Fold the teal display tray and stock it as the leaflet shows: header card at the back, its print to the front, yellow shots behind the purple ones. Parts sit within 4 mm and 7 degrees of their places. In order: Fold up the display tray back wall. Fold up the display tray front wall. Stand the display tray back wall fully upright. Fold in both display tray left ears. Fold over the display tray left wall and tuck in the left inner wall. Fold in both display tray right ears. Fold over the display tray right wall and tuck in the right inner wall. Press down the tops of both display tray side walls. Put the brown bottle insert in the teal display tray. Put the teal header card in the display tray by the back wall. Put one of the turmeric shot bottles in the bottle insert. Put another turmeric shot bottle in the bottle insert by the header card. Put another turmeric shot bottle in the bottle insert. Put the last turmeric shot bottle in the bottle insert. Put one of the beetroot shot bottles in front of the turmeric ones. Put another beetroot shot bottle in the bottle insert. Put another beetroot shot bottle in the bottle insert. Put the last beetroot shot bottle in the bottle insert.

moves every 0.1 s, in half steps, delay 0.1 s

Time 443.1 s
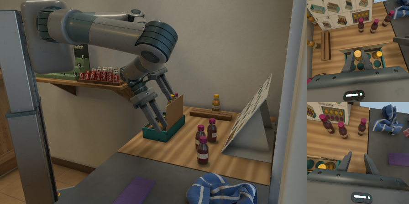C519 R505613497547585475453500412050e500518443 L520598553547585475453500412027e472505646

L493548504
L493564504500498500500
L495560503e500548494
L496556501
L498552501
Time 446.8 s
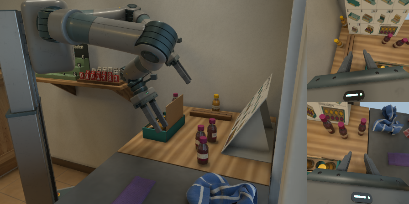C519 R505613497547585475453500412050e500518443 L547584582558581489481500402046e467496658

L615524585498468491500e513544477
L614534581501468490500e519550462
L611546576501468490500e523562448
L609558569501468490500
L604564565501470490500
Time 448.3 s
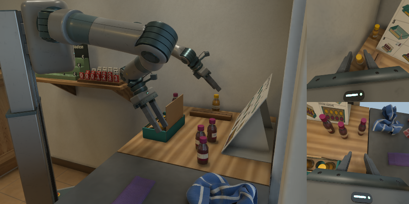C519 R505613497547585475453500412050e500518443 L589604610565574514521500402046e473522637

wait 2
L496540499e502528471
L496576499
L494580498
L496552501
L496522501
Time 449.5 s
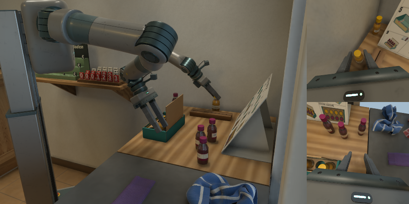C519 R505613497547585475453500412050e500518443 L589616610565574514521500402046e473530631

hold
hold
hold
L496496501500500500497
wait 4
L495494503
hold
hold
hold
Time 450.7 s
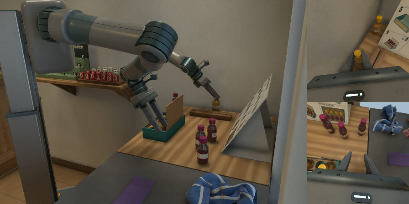C519 R505613497547585475453500412050e500518443 L588616610565574514521500402027e473530632

L488450497500504500500
L477408493500508500500
L451384484501514498500e495404584
L418398472500518500500
L391432458500522500500
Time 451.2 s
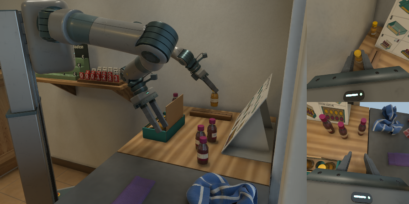C519 R505613497547585475453500412050e500518443 L584603608566574511516500401027e473521640

L375464449500524500500e472458583
L370484440498524499500e475472566
L367490433498524499500
L370490425500524500500
L371490421500524500500e489492524
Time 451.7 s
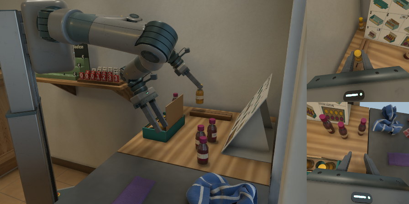C519 R505613497547585475453500412050e500518443 L560597597567574500500500400027e467510657

L374486416499524502500
L375484414499524502500
L377484413500524500500e501502498
L382488410500524500500e505506489
L410504409500522500500e515512469
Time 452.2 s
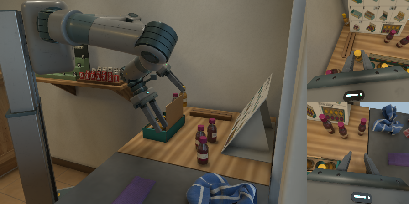C519 R505613497547585475453500412050e500518443 L535595579566574489483500401027e466509660

L442518413500520500500e518524457
L472522438e516520465
hold
hold
L496496499498502499500
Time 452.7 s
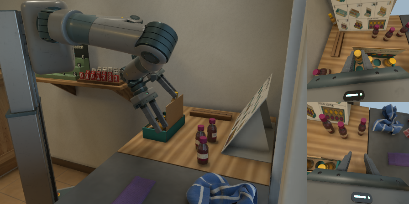C519 R505613497547585475453500412050e500518443 L525598566565574483473500404027e469512654

L496496501
hold
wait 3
L499498502
hold
hold
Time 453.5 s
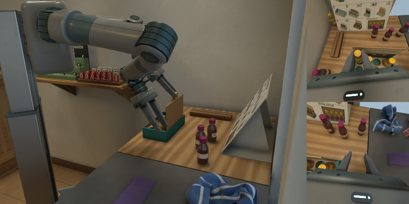C519 R505613497547585475453500412050e500519443 L525598565564574481473500404027e468513654

L498498501
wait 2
L497524503
L495548503
L495562503e496552491
L498560501e496548491
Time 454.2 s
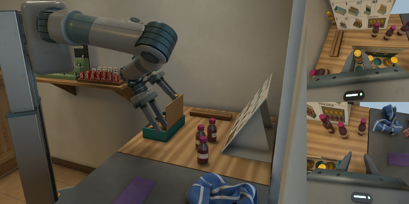C519 R505613497547585475453500412050e500519443 L525603566564574482473500404027e468516654

L498554501500500500500e497542489
L496554501e496542491
L496542501
L498528501
hold
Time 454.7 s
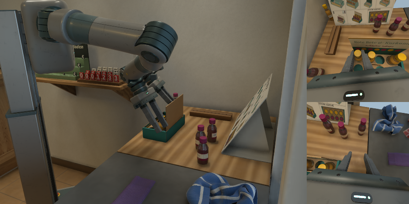C519 R505613497547585475453500412050e500518443 L525614566564574482473500404027e467525653

L496504501
hold
hold
hold
L498498499500500500513
hold
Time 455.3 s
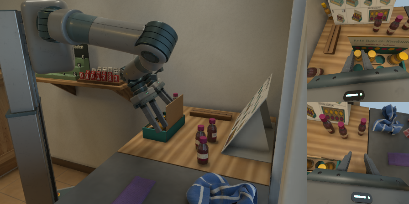C519 R505613497547585475453500412050e500518443 L525616566564574482473500404027e467527652

hold
hold
L499496502
L498494501
L497470503
L497432503e506448508
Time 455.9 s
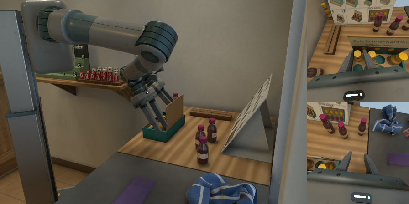C519 R505613497547585475453500412050e500518443 L525615566564575482473500404040e467526652

L496394505e506420514
L493374509e505400518
L499384512e501404519
L515408515
L543436504500500500503
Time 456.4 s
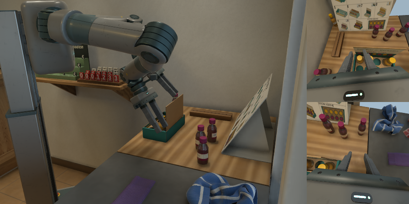C519 R505613497547585475453500412050e500519443 L525595567564574482473500404040e468512655

L575458484
L600478477500500500504e522482452
L615498490e522496454
L614520516e514510465
L606540543e507528481
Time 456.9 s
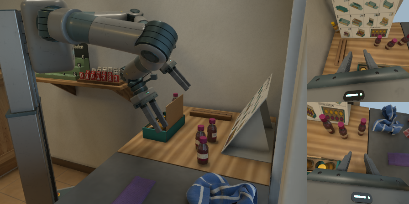C519 R505613497547585475453500412050e500518443 L543589565564575482473500404046e470504650

L596552563e502538494
L589560575e498542501
L568552567e498538501
L539534545e501526496
hold
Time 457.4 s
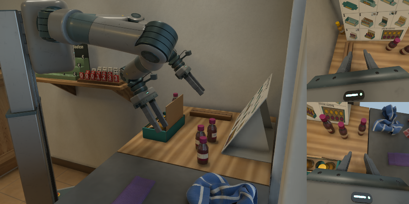C519 R505613497547585475453500412050e500518443 L562599577564575482473500404046e471509648

hold
hold
hold
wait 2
L498498501 B500500498
B500500490
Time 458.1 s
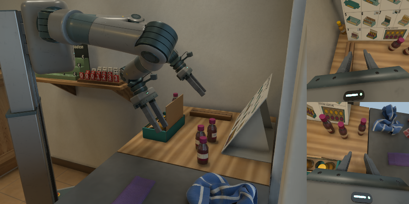C519 R505613497547585475453500412050e500518443 L563601578564575482473500404046e471511649

B500500478
B500499466
B500499456
B500499447
B499499439
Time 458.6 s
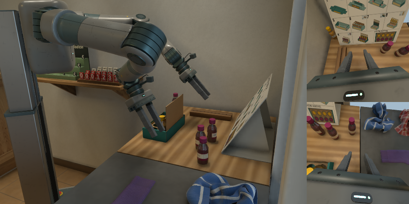C519 R500613484544585470445500417050e489518431 L565601559562574476464500407046e480511638

B499498432
B500498427
B500498424
B499499423
B499499423
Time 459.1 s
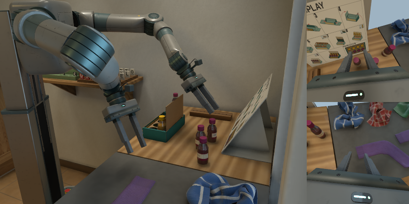C519 R479613452535585460425500434050e455518403 L562601508554575460441500420046e500511606

B500499425
B500498429
B500498435
B500499442
B500499450
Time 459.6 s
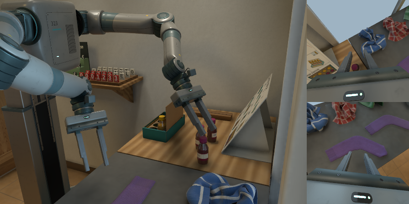C519 R448613426523585452410500457050e412518386 L544601457541575447421500439046e511511568

B499499460
B499499471
B500500482
hold
hold
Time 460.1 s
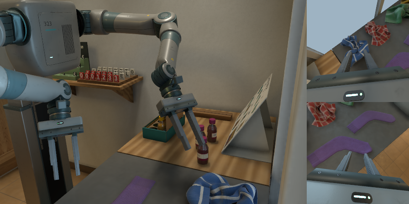C519 R431613416516585449405500470050e389518381 L529600434533575442413500450046e513511549

hold
hold
hold
L524498540
L550500581500496500500
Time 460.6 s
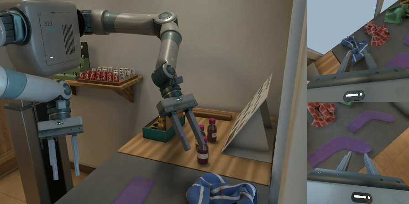C519 R431613416516585449405500470050e389518381 L529601434533575442413500450046e513511549

L573500615498490499500e535498595
L577500624498484499500e531496601
L579502625498482499500e526498597
L579500625498480499500
L579502625498478499500
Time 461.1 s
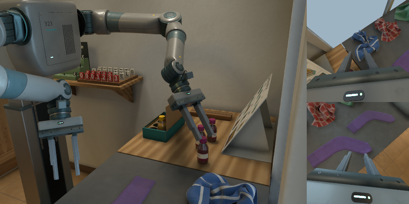C519 R431613417516585449405500470050e389518381 L543601454537574444417500444046e519510567

L579502625498478499500e514506598
L581502625501478498500e509502592
L580500627501478498500e506500589
L578500627499478498500e502502586
L578500627498478499500
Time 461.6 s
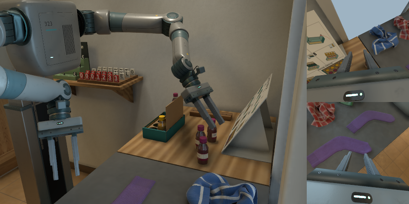C519 R431613416516585449405500470050e389518381 L559602479546573450427500432046e522511588

R499498502 L579500625498478499500
L578502627499476498497e494502579
L578502627501476498497
L578500627501478498500
L578498627499478498500e487498567
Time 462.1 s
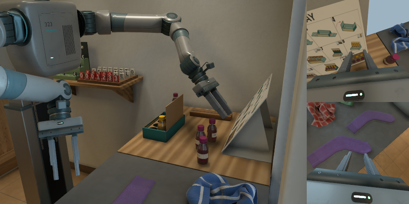C519 R431613417516585449405500470050e389519381 L576602505554572457438500421043e521511606

L578498627499478498500
L576500626499478498500
L576502628501478498500
L576500626501478498500e486498548
L576498626499476498500e488496540
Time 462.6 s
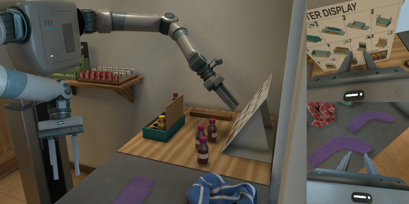C519 R431613417516585449405500470050e390518382 L592603531561571466451500413043e518511620

L576498626499476498500
L576498626499478498500
L576498628501478498500
L576500628501478498500e493502517
L576500626501478498500e498504506
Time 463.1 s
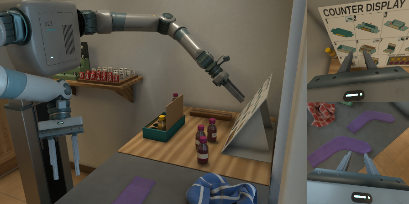C519 R431613417516585449405500470050e389518381 L608603557567570476466500406043e515511629

L577500624501478498500e498506501
L577502622501478498500e499522498
L573504617501482498500e500524492
L551502583e503520488
L528498546501494498500e504510487
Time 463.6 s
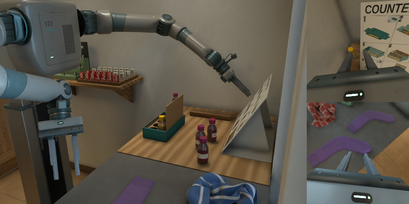C519 R431613417516585449405500470050e389518381 L625604583570570486480500402043e514513631

hold
hold
hold
hold
hold
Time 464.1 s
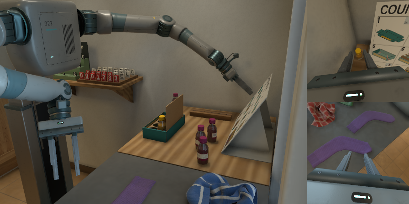C519 R431613417516585449405500470050e389518381 L629604589571570488483500401043e514514630

L496498499
L493496496
hold
hold
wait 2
L511518497
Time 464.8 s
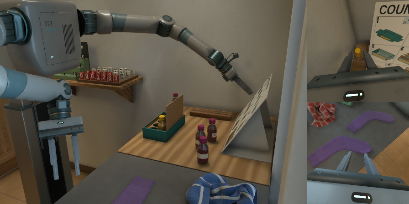C519 R431613417516585449405500470050e389518381 L628604588571570488483500401043e514514630

L526538495e512548449
L540556493
L541558495
L533544495
L520526497
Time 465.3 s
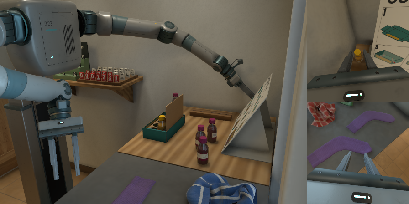C519 R431613417516585449405500470050e389518381 L635613587570570488483500402043e516522621

L508512500
hold
hold
hold
hold
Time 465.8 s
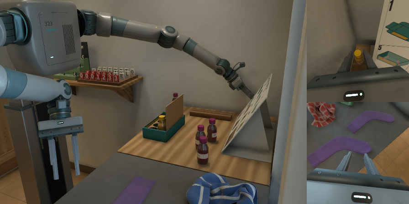C519 R431613417516585449405500470050e389518381 L637616587571570488483500401043e517528615

L494496498500500500482
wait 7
L494494500
hold
hold
hold
L483474501
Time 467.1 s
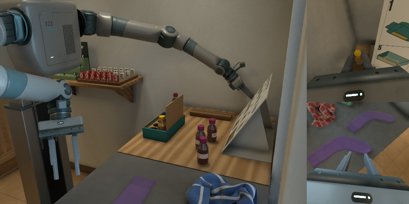C519 R431613417516585449405500470050e389518381 L637616587571570488483500402027e517528615

L470454504e494458550
L454444508e487450575
L441446510e479458586
L433454510e476468585
L433460510499500498500e473472578
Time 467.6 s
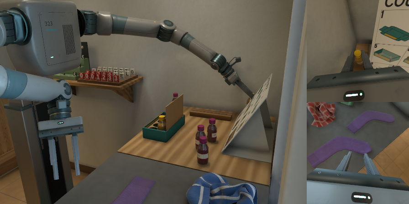C519 R431613417516585449405500470050e389518381 L630608588571570488483500401027e515520626

L450472506e484484549
Le491490523
hold
hold
hold
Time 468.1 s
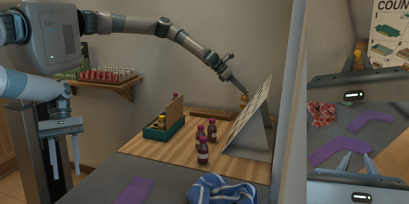C519 R431613417516585449405500470050e389518381 L623605589571569488483500401027e511516637

hold
hold
hold
L498498501
hold
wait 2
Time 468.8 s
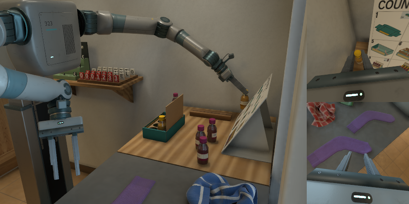C519 R431613417516585449405500470050e389518381 L623605590571569488483500401027e511516637

hold
B498497502
B492487508
B485473517
B478461524
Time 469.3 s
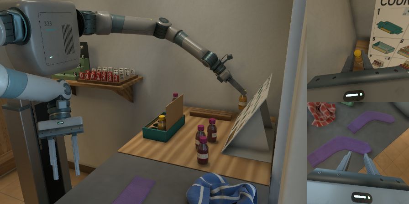C519 R431613416516585449405499468050e389518380 L620606592571570489485500401027e508516637

B474455527
B474454526
B478460524
B483470519
B491484511
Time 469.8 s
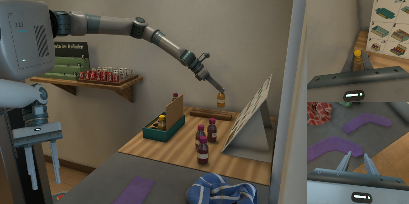C519 R420613405522585451409500459050e383518367 L591604599572569496494500400027e478516634

hold
hold
hold
hold
hold
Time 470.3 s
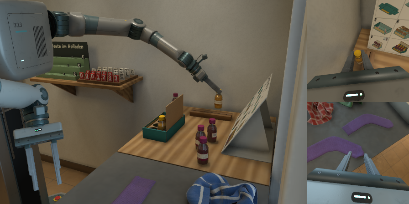C519 R421613406522585451409499458050e383518365 L590606601572569497495500400027e472516634

hold
hold
hold
hold
hold
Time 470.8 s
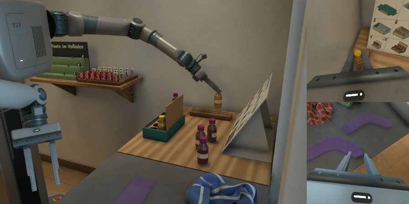C519 R420613405522585451409500459050e383518365 L589605600572569497495500400027e472516634

hold
hold
hold
R536496527500492500500 L453486497500502500500
R573494556500482500500 L410474493500506500500
R604490580500476500500 L376466491500510500500
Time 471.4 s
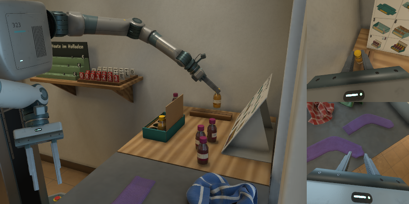C519 R423613407523585452410500457050e384518366 L586604600572570497495500400027e471516635

R613488591500474500500 L364464488499514498500
R615490591500474500500e610490567 L359468482499516498500e425482587
R616490590501472498500e603484569 L360470474500516500500
R616490588501472498500e594486571 L361470464500516500500
R614490587501472498500e586484571 L361472456500518500500
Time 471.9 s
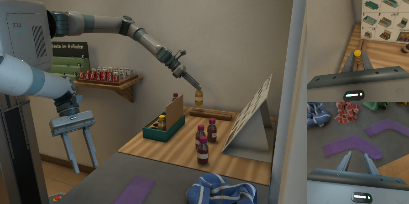C519 R447611425531585457420499441050e406518378 L559598597572569490486500401027e456512654

R616490590502472501500e579488573 L363474448500518500500
R616490590502472499500e571488570 L367476441500518500500
R616490590502474499500 L370478431500516500500
R614490589501474498497 L374480424498516501500
R614488589501472498500 L376480418498518501500
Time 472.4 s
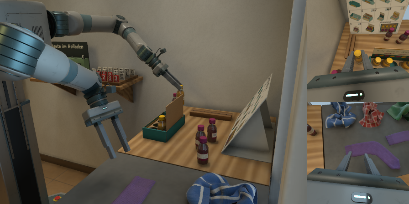C519 R471609444539585464432499426050e423515393 L532594586570569482475501403027e444511664

R614490589500472500500 L378480417498518499500
R616488590501472498500 L379482415500518500500
R614488589501472498500 L381482414500516500500
R613488591502472499500 L395488401500516500500e547510466
R614488589502472499500 L417496391500516500500
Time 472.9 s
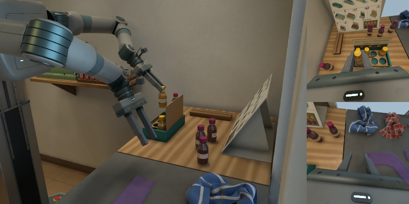C519 R495608463545585472448499415047e435513409 L507591569567569474463500407027e443513665

R614490589502472499500 L467512384500518500500
R614490589501472498500 L516526386500516500500
R613490591501472498500 L562534399
R613488591501474498500 L583536416e574518415
R613488591501474498500 L565524446
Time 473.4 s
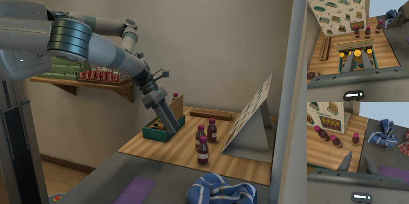C519 R520606481549585481466499406047e443513427 L507595547564569467454500411027e459518650

R612488588501472498500 L535510471
R611488590501472498500
R605488584501474498500
R574490561501482498500
hold
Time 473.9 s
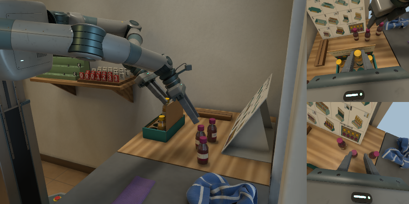C519 R543604500552585491484499401047e448517449 L513598542564569467454500411027e466519643

hold
hold
hold
hold
hold
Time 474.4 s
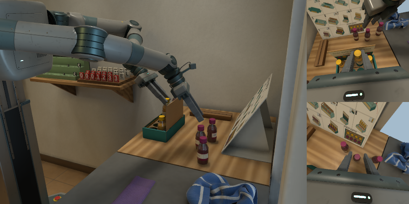C519 R546604502552585492486500401047e449518455 L513598542564569467454500411027e466519643

hold
R497498497 L498498499
hold
hold
L498496499
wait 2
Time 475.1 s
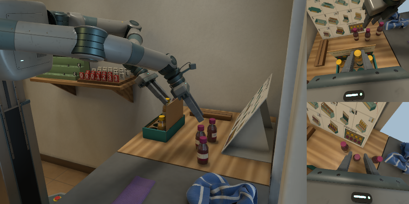C519 R546604502552585492486500401047e449519455 L514598542564569467454500411027e466519643

R499538498 L496522501500502500500
R499574496 L496546501
R499580496 L496562501
R499554498 L496560499
R499524498 L496554499e505530483
